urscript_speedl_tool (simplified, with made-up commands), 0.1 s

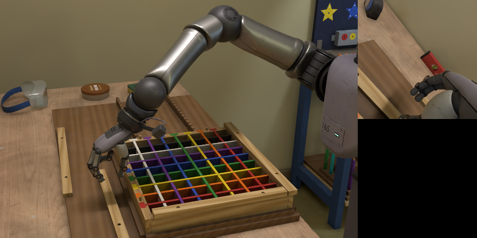R -151 539 925, 0 100 0, -96 0 -30, 32, tips 13 17 105, 20 62 105, 6 61 105, -8 34 56. Base. Camera 636, 0 40 92, 100 0 0

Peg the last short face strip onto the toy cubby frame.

speedl(in_tool([0.000, 0.000, 0.000, 0.00, 0.00, 0.00]), a=5)
rq_move(154)
set_thumb([0.000, 0.000, 0.000])
set_index([0.000, 0.000, 0.000])
set_middle([0.000, 0.000, 0.000])
set_ring([0.000, 0.000, 0.000])
set_base([0.000, 0.000, 0.00])
